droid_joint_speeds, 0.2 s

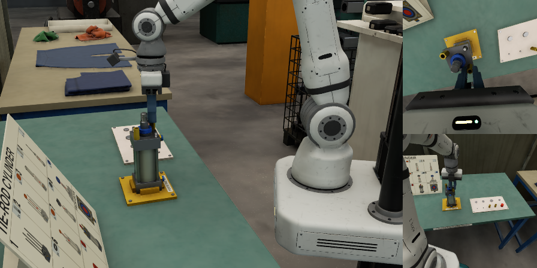R joints -5 9 114 1 57 169, 488 44 190, 0 1 -100, 27 -96 -1, 12. Torso joints 473. Base. Camera 229 1040 573, 12 -91 -39, -99 -14 1

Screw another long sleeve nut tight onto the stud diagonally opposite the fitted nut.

[0.00, 0.00, 0.00, 0.00, 0.00, 0.00, 0.80, 0.000, 0.000, 0.000, 0.00]
